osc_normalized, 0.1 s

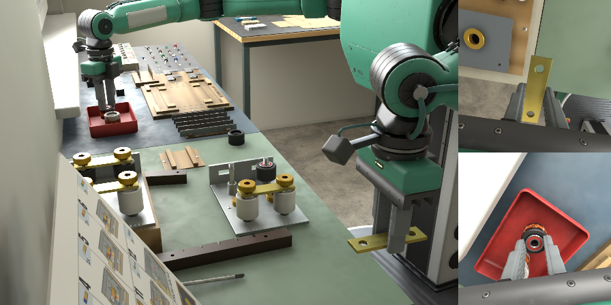R 720 -376 56, 1 1 -100, -76 -65 -1, 26. L 496 517 122, 0 0 -100, -10 -99 0, 25. Base. Camera 879 964 504, -32 -85 -42, -93 37 -3

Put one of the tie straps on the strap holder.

[0.001, 0.005, -0.015, 0.000, 0.000, 0.000, 0.56, 0.000, 0.000, 0.000, 0.000, 0.000, 0.000, 0.72, 0.000, 0.000, 0.000]
